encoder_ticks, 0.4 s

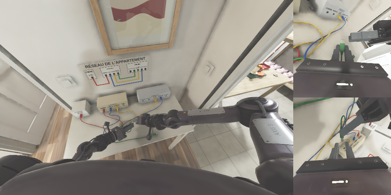R joints 72 29 -117 106 -6 -20 -46, 403 103 119, 27 71 -66, -25 71 66, 20. L joints -36 22 2 107 -37 8 42, 379 136 86, 68 -66 -32, -40 -70 59, 14. Torso joints 854. Base. Head 5 52. Camera 129 8 738, 61 5 -79, 9 -100 0
2862,2377,714,3258,1984,1823,1528,20,1642,2293,2069,3270,1632,2141,2530,14,854,0,0,2048,2104,2640

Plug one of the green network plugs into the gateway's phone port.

2910,2436,752,3331,1807,1797,1768,24,1668,2282,2068,3343,1672,1893,2602,0,854,0,0,2048,2103,2640
